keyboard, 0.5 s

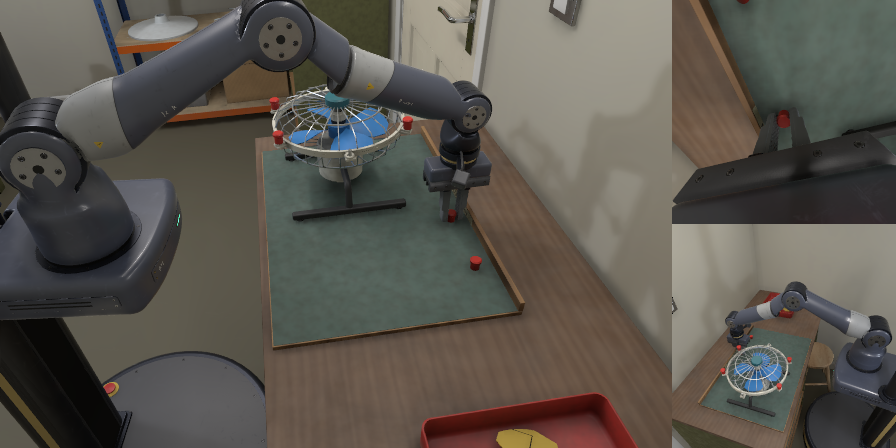R 195 617 767, 0 100 0, -99 0 -14, 18. Base. Camera 1465, -3 64 77, 100 4 0

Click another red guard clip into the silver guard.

> a11 r59 w13 x18
